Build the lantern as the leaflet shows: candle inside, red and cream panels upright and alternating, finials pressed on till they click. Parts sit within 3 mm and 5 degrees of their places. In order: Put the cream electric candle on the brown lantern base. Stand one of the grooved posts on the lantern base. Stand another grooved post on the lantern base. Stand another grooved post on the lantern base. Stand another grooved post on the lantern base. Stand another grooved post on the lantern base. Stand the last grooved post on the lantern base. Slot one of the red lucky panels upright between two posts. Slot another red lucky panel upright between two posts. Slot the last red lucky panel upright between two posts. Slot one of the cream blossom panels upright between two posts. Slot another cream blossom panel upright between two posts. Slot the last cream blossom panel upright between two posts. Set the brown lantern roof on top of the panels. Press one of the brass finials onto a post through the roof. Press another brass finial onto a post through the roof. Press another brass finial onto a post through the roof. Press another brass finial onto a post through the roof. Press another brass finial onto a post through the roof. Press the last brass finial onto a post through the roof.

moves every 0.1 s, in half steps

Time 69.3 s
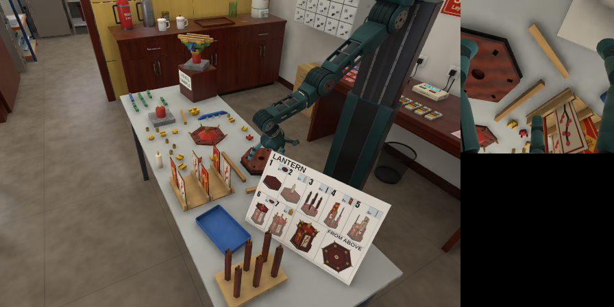C539 R548689472500600500426500432148t500416653i573542653m427542653e588607492

hold
E509502
E533506
E566512
E600518
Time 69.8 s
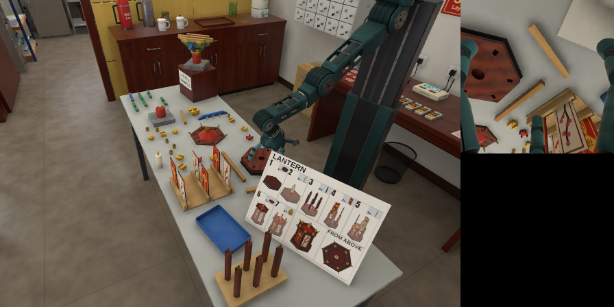C539 R548690472500600500426500432148t500416653i573542653m427542653e588607492

E625523
E637525
E633524
E612520
E579514
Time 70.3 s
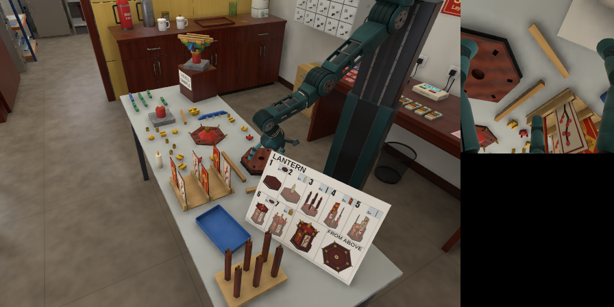C539 R548690472500600500426500432148t500416653i573542653m427542653e588607492

hold
hold
hold
hold
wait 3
E492497
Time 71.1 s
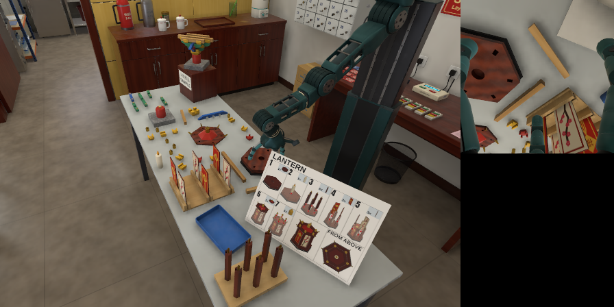C539 R548689472500600500426500432148t500416653i573542653m427542653e588607492

E468486
E435472
E405459
E391453
E396455
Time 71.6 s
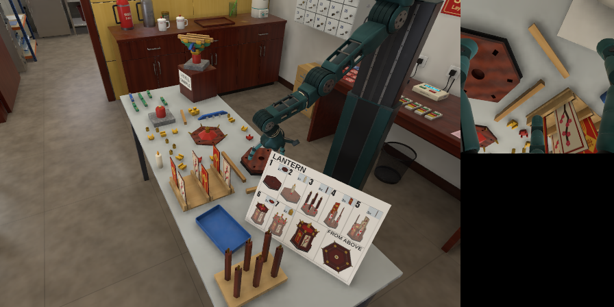C539 R548689472500600500426500432148t500416653i573542653m427542653e588607492

E422466
hold
hold
hold
hold
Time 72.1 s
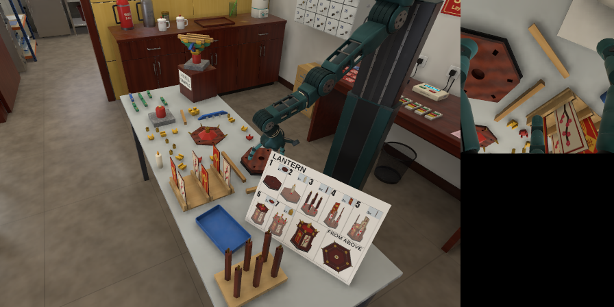C539 R548689472500600500426500432148t500416653i573542653m427542653e588607492

hold
hold
hold
R497508510501510503500t500505500i495497500m505497500
R492516521501522505500t500511500i491495500m509495500
R486526538504542509500t500511500i490494500m510494500
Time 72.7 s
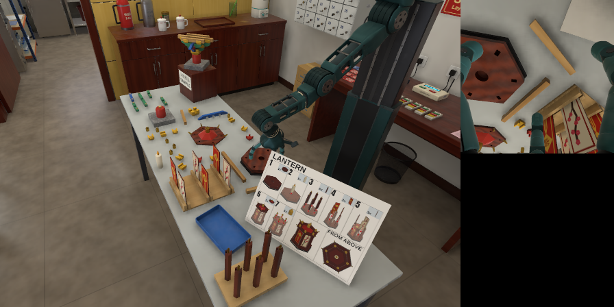C539 R547692475498600501420499440135t500424653i566538653m434538653e587608493

R479532551504560514500t500509500i491495500m509495500
R471532557505574519500t500506500i491495500m509495500
R463522555507580523500t500505500i491495500m509495500
R460508548507584523500t500505500i491495500m509495500
R457498542506584525500t500507500i491495500m509495500
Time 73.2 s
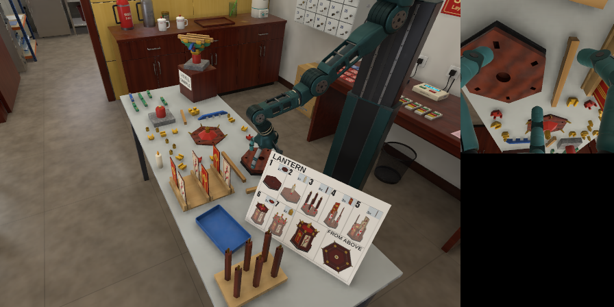C539 R538697489484598513401483504107t500434653i552530653m448530653e587613503

R456488535506584525500t500508500i490495500m509495500
R457480530506584522500t500508500i490494500m510494500
R458472524504586521500t500508500i490494500m510494500
R458466519502586520500t500508500i496498500m504498500
R463462515499586518500t500508500i495497500m505497500
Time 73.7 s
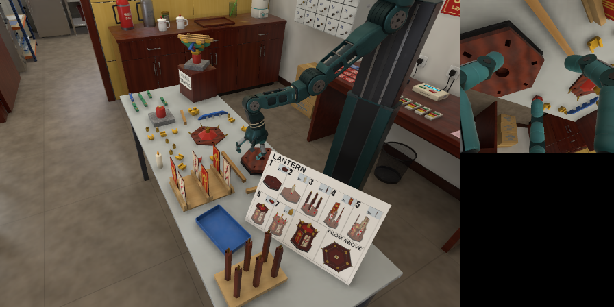C539 R527690496483594531435466568080t500447653i540523653m460523653e587615508

R466458510495584516500t500509500
R469458505494586515500t500502499i495497499m505497499
R471458502492586514500t500511498i484491496m516491496
R473460498487586513500t500504500i500500499m500500499
R475462495483586513500t500508499i494497499m506497499
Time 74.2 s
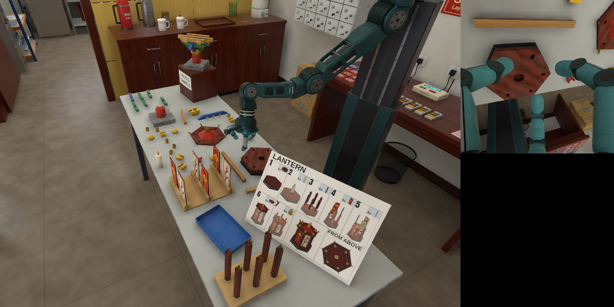C539 R519680496497595531506469595059t500458652i531518651m469518651e586615511

R474466496479584511500t500499501i508504502m493504502
R473470498478584510500m495503501
R471476502478584510500
R471482506475580511500
R471490513477572512500
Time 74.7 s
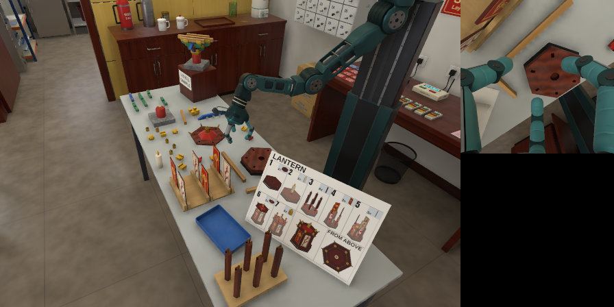C539 R512673496504599510571490569068t500458653i537521653m464521652e587617515

R476496516479562511500
R482500515486544508500
R488502512490526506500
R494500506496512502500
hold
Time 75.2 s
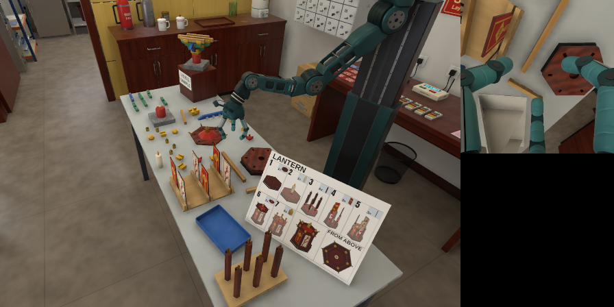C539 R509673499500600500589500546068t500458653i537521653m463521652e589620518

hold
hold
B503500496
B510500485
B522499469
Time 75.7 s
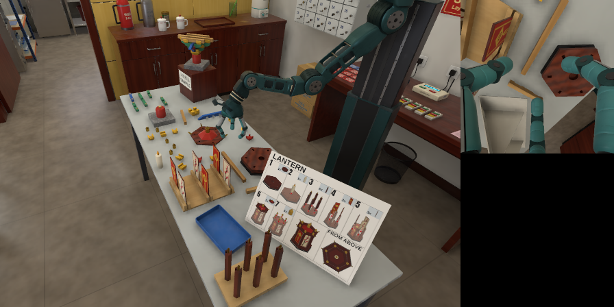C539 R506673501500600500590500544068t500458653i537521653m463521652e588620518

R496504500 B533499452
B542498440
R492506498500502500500 B548497431
B552496426
B551497427
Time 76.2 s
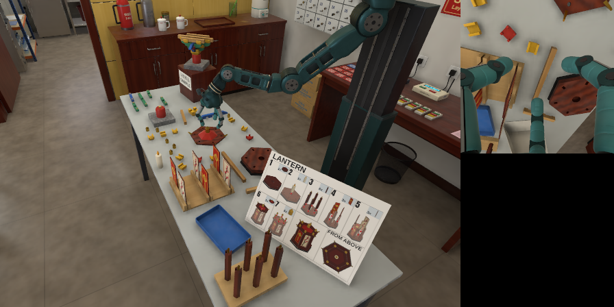C539 R482673525500600500598500522068t500458653i537521653m463521652e568620522

R501500504 B548497433
B542497440
B534498451
R504498499 B523499468
B511499486
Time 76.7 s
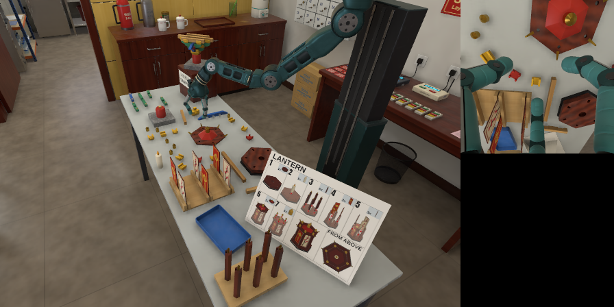C539 R467674546500600500600500504068t500458653i537521653m463521652e550620529

R506496497500498500500 B508499500
B517500510
B533500519
B547501526
R483512492 B556501532
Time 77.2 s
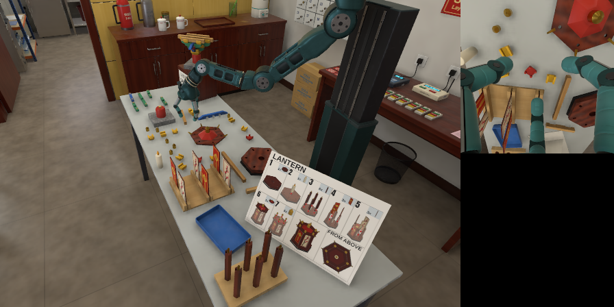C539 R454673533499600500599501510068t500458653i537521653m463521652e538620522

B561502535
R499500496 B563502535
B559502532
B551501527
B538501521
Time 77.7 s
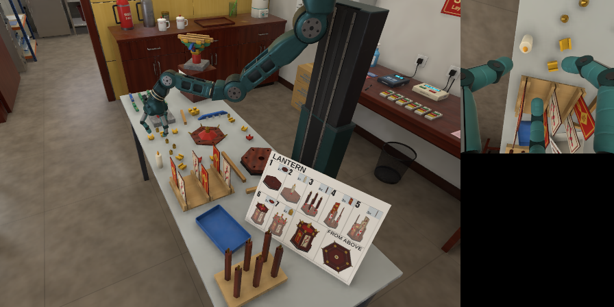C539 R425673502500600500598500521068t500458653i537521653m463521652e510620501

B524500514
R505498505
hold
hold
hold
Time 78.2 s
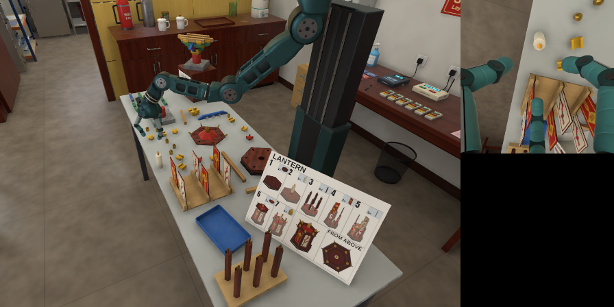C539 R423673498500600500597500523068t500458653i537521653m463521652e505620496

hold
hold
hold
hold
hold
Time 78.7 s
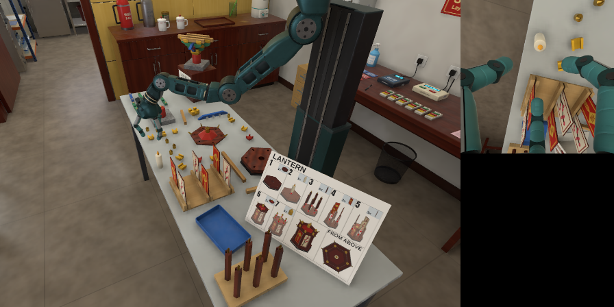C539 R422673498500600500597500523068t500458653i537521653m463521652e505620496

R504500501
R500512500e500512500
R498530499e500530500
R498546499e500542500
R500554500e500544500
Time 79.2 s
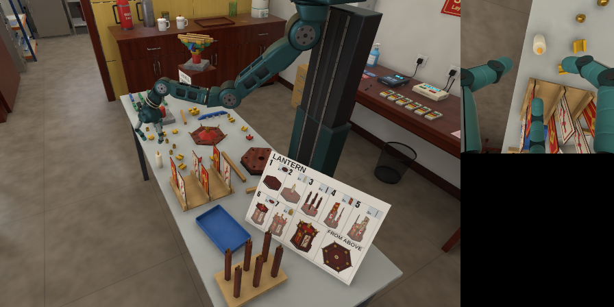C539 R422680498500600500597500523068t500458653i537521653m463521652e505625497

R500550500e500542500
R500544500e500544500
R500536500e500546500
R500526500e500538500
hold
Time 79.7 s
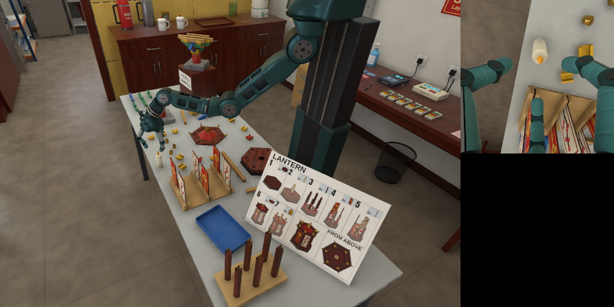C539 R422690498500600500597500523068t500458653i537521653m463521652e505636496

R500500500
hold
hold
hold
hold
hold
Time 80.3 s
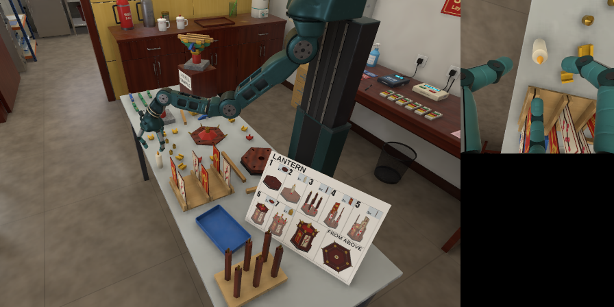C539 R422690498500600500597500523068t500458653i537521653m463521652e505637496

hold
hold
hold
R500516506t500505500i496498500m504498500
R500534513500502500500t500511500i491495500m508495500
R501562511t500512500i489494500m510494500
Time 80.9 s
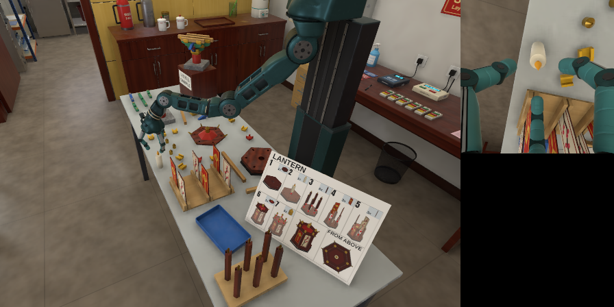C539 R422694500500600500598500522055t500465653i531518653m468518652e505637497

R501580504t500513500i489494500m510494500
R502572501t500513500i489494500m510494500
R500550500t500513500i489494500m510494500
R498526499t500506500i490494500m510494500
R500512500t500505499i495497499m504498500
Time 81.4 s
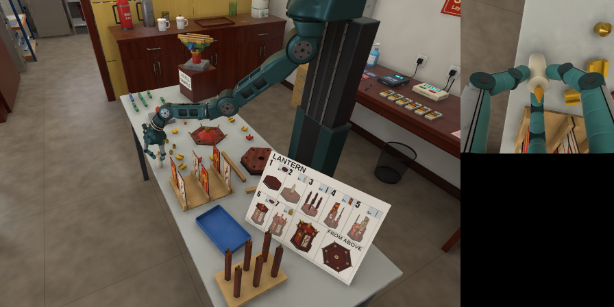C539 R422708500500600500598500522025t500481653i518510654m481511653e503635497

Rt500506497i493496496m505497497
R502506499t500516492i482490489m517490490
Rt500523487i473484481m527484482
Rt500525485i470482478m530483479
Rt500524486
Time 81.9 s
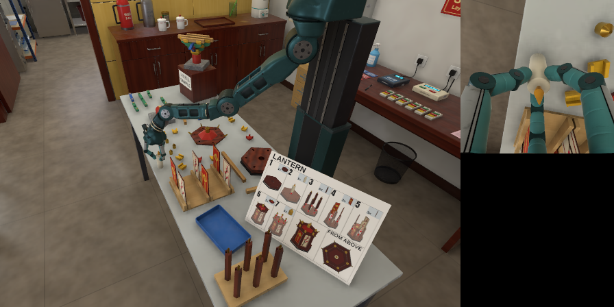C539 R422708500500600500598500522021t500484651i517510652m482510652e503635497

hold
hold
R500486500
R502470501
R508440500
R521422498
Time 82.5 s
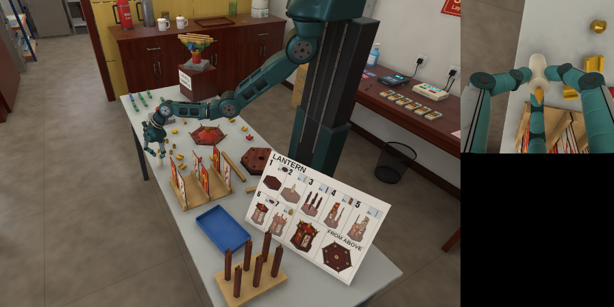C539 R423702500500600500597500522021t500484651i517510652m482510652e506637497

R550418494499498502500
R576428489500496500500
R601440488501494498500
R611448484
R608460486501496496500
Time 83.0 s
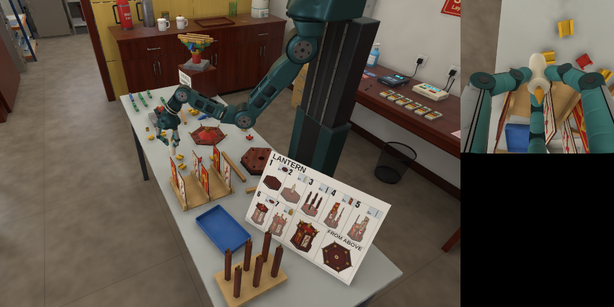C539 R443685497499600500597501525021t500484651i517510652m482510652e522650495

R593468487499496496500
R565478492499496496500
R539486495
R518494497
R506498500
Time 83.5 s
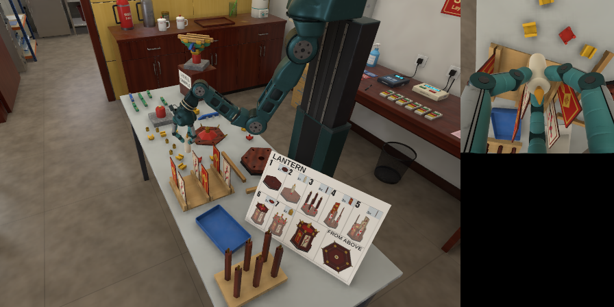C539 R458680495500600500596500527021t500484651i517510652m482510652e532654494

hold
hold
hold
B499500495
B497500487
B494500475
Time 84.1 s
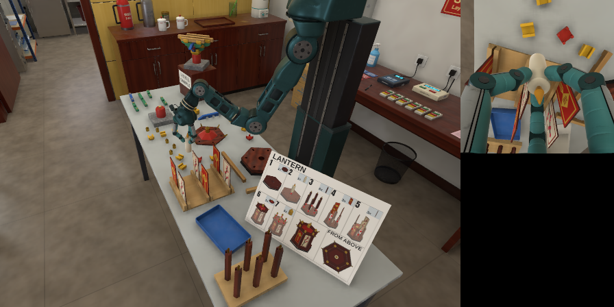C539 R458680497501600500597499526021t500484651i517510652m482510652e532654495

R501500502 B491500465
B488500455
B486501446
R502498502 B484501438
B482501432
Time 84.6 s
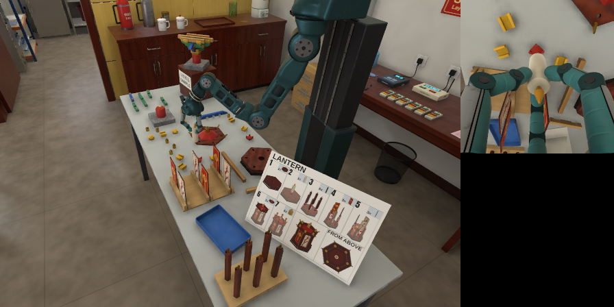C539 R465680520501600500599499510021t500484651i517510652m482510652e538654506

B480501426
B479502419
B478502414
R502500502 B478502412
B477502412
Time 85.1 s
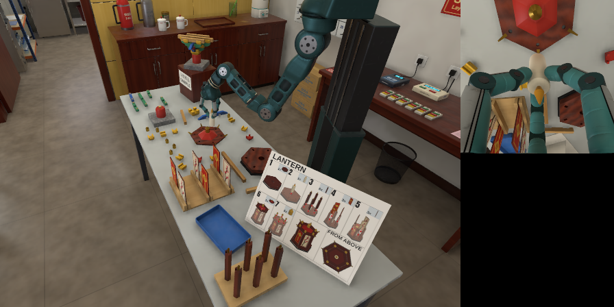C539 R485680555501600500599499483021t500484651i517510652m482510652e551654521

B477502411
Rt500523488i470483479m530483479 B477502412
B478502415
B478502418
B480502424
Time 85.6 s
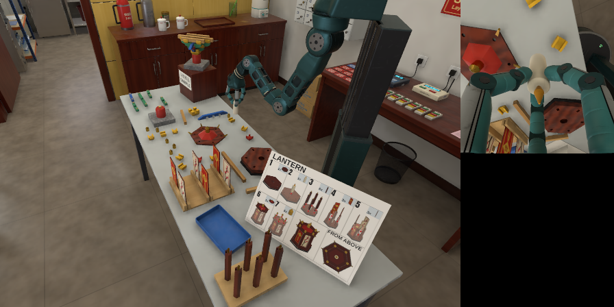C539 R516680585500600499589499454021t500484652i517510652m482510652e569654534

B481502429
B483502437
B485501446
R497498500 B488501455
R496500498 B490501464
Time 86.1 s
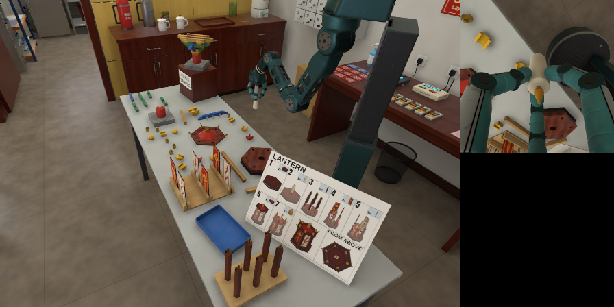C539 R544680600500600499577499436021t500484652i517510652m482510652e584654539

B493501473
B495501484
R497498500
B497501505
B494501517
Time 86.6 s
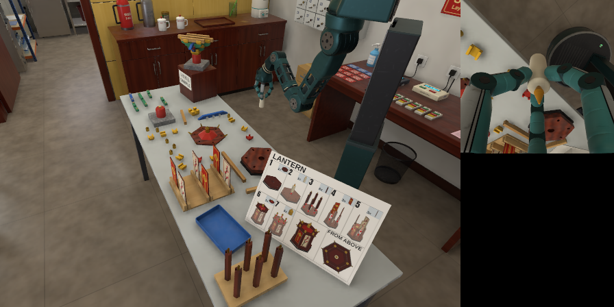C539 R550680603500600499574499432021t500484652i517510652m482510652e588654539

R499500499 B489500530
B484500542
R502498496 B479500553
R502498496 B475499562
B472499572
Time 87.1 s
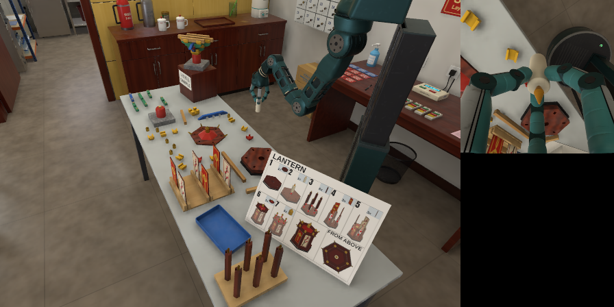C539 R544680587500600499583499444021t500484652i517510652m482510652e590654530

B470498578
R500500500 B468498583
R500500500500498500500 B467498585
Rt500523487i469484479 B467498586
Ri469484479 B467497586
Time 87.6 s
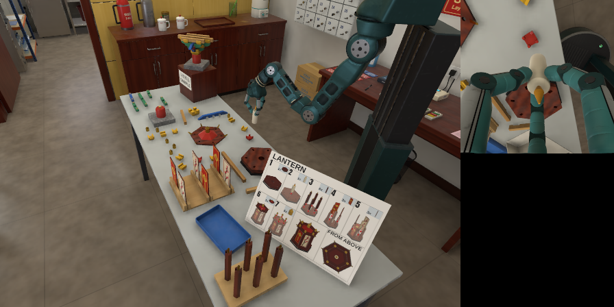C539 R537680557501600500595499470021t500484652i517510652m482510652e598654515

R500500500i469484479 B468497584
Ri469484479 B470498577
Ri469484479 B473498569
R500500502i469484479 B476498562
Ri469484479 B480499552
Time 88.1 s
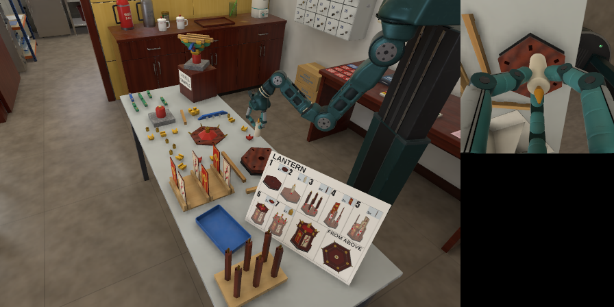C539 R539680527501600500600499495021t500484652i517510652m482510652e608654503

Ri469484479 B484499539
R498500502i469484479 B488499527
Ri469484479 B493499515
R498500504500502500500i469484479
Ri469484479m531483478
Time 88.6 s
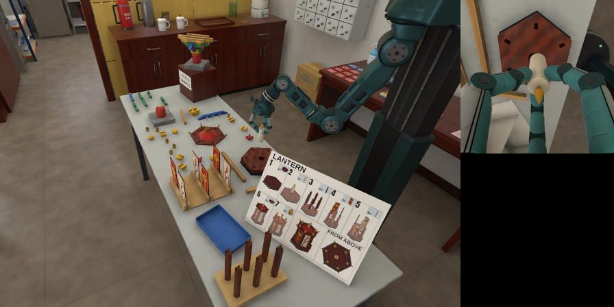C539 R542679518501600500600499504021t500484652i517510652m482510652e613654499

Ri469484479m531483478
Ri469484479m531483478
Ri469484479m531483478
Ri469484479m531483478
Ri469484479m531483478
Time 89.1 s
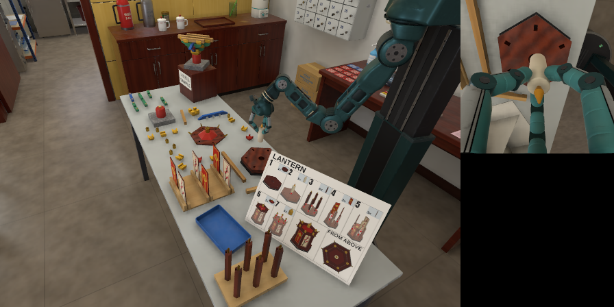C539 R542680518501600500600499503021t500484652i517510652m482510652e613654500

Ri469484479m531483478
Ri469484479m531483478
Ri469484479m531483478
R502500498i469484479m531483478 B500500500
R504504490500494500500i469484479m531483478
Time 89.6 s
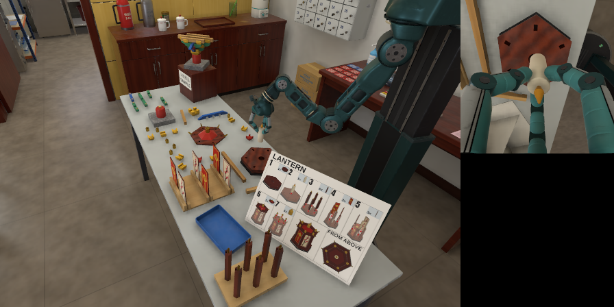C539 R542680518501600500600499503021t500484652i517510652m482510652e613654500

R507512478500486500500i469484479m531483478
R509528464500476500500i469484479m531483478
R512544456500472498500i469484479m531483478
R511558466500478498500i469484479m531483478
R507564480500488500500i469484479m531483478
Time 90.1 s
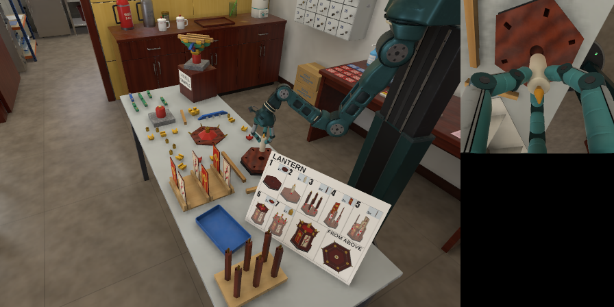C539 R544690510502600501598498522021t500484652i517510652m482510652e618656496

R504554492i469485479m531483478
R502536498i469485479m531483478
R500516500i469485479m531483478
R500506500i469485479m531483478
Ri469485479m531483478
Ri469485479m531483478
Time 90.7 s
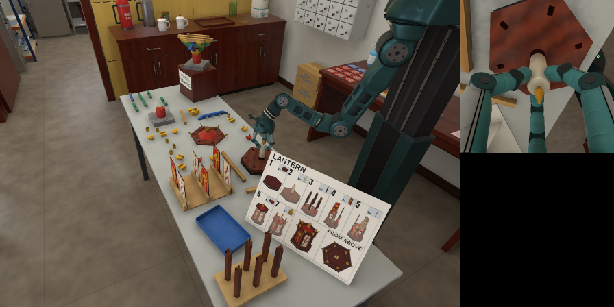C539 R545697509501600500597499523021t500484652i517510652m482510652e622657495

Ri469485479m531483478
R498502502i469485479m531483478
R496506502i469485479m531483478
R498508502i469485479m531483478
R500508500i469485479m531483478
R500510500i469485479m531483478
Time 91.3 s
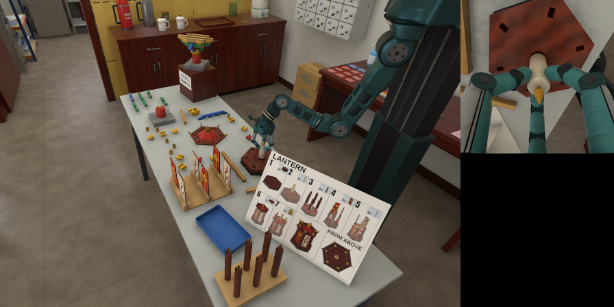C539 R544698510501600500597499523021t500484652i517510652m482510652e622657495

R500510500i469485479m531483478
R500510500i469485479m531483478
R500510500i469485479m531483478
R500510500i469485479m531483478
R500510500i469485479m531483478
